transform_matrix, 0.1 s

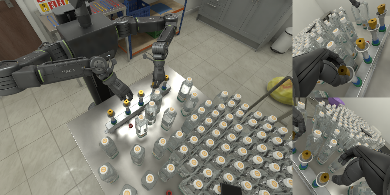R 460 -47 245, -4 11 -99, 96 28 0, 36, tips 13 15 105, 20 63 105, 5 63 105, -8 34 56, -18 33 50. L 449 158 170, -7 -13 -99, -87 49 0, 21, tips 13 -21 104, 20 -54 105, 5 -55 105, -8 -35 47, -18 -35 43. Base. Camera 831 -242 823, -43 38 -82, 64 77 3
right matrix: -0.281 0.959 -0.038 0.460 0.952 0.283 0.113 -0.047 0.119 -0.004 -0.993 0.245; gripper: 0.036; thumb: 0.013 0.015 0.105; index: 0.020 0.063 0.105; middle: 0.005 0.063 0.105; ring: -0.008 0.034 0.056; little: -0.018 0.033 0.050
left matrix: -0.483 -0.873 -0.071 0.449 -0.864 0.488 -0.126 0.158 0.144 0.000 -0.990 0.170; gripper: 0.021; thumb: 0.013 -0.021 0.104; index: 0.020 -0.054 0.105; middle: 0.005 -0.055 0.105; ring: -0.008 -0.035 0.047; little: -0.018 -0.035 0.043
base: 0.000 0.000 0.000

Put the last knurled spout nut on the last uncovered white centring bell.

right matrix: -0.665 0.744 -0.065 0.457 0.743 0.668 0.033 -0.045 0.068 -0.026 -0.997 0.231; thumb: 0.013 0.014 0.104; index: 0.020 0.064 0.105; little: -0.017 0.033 0.050
left matrix: -0.137 -0.989 -0.055 0.450 -0.985 0.142 -0.100 0.158 0.107 0.041 -0.993 0.171; gripper: 0.023; index: 0.020 -0.056 0.105; middle: 0.005 -0.056 0.105; ring: -0.008 -0.035 0.048
